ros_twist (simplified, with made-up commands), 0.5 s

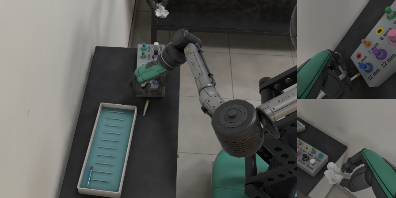R 507 -249 120, -10 35 -93, 96 28 1, 9, tips 13 28 126, 25 54 126, 7 51 127, -10 43 57, -22 42 51. L 497 87 44, 0 25 -97, -100 2 1, 8, tips 17 -31 106, 18 -63 108, 6 -44 74, -10 -40 66, -21 -39 60. Base. Camera 385 898 960, 9 -65 -75, -99 -13 0

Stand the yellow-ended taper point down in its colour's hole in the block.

right_twist: {linear: {x: 0.000, y: 0.000, z: 0.000}, angular: {x: 0.00, y: 0.00, z: 0.00}}
right_gripper: {position: 0.000}
right_thumb: {thumb_x: 0.000, thumb_y: 0.000, thumb_z: 0.000}
right_index: {index_x: 0.000, index_y: 0.000, index_z: 0.000}
right_middle: {middle_x: 0.000, middle_y: 0.000, middle_z: 0.000}
right_ring: {ring_x: 0.000, ring_y: 0.000, ring_z: 0.000}
right_little: {little_x: 0.000, little_y: 0.000, little_z: 0.000}
left_twist: {linear: {x: 0.000, y: 0.007, z: -0.057}, angular: {x: 0.00, y: 0.00, z: -0.09}}
left_gripper: {position: 0.008}
left_thumb: {thumb_x: 0.000, thumb_y: 0.000, thumb_z: 0.000}
left_index: {index_x: 0.000, index_y: 0.000, index_z: 0.000}
left_middle: {middle_x: 0.000, middle_y: 0.000, middle_z: 0.000}
left_ring: {ring_x: 0.000, ring_y: 0.000, ring_z: 0.000}
left_little: {little_x: 0.000, little_y: 0.000, little_z: 0.000}
cmd_vel: {linear: {x: 0.000, y: 0.000}, angular: {z: 0.000}}
